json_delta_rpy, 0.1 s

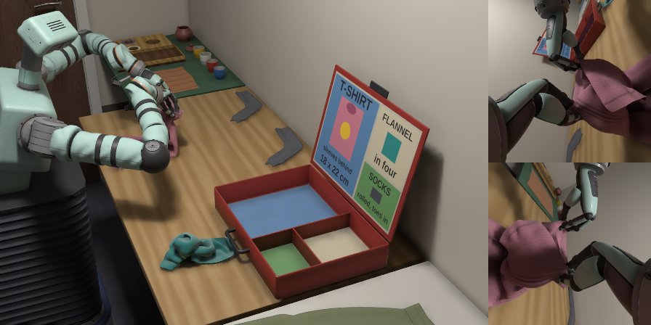R 542 -40 935, 45 0 -89, 56 78 28, 1, tips 13 27 104, 18 40 105, 3 41 106. L 542 70 942, 46 0 -89, -51 82 -26, 0, tips 13 -29 105, 18 -41 105, 3 -41 106. Base. Camera 45 -1924 1882, 32 80 -51, 93 -38 -2

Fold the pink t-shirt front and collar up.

{"right": {"position": {"x": -3.7, "y": 0.1, "z": 2.0}, "rotation": {"roll": 0.1, "pitch": -1.1, "yaw": 0.2}, "grip": 0.00}, "left": {"position": {"x": -4.0, "y": 0.9, "z": 1.7}, "rotation": {"roll": -0.2, "pitch": -1.6, "yaw": -0.1}}}
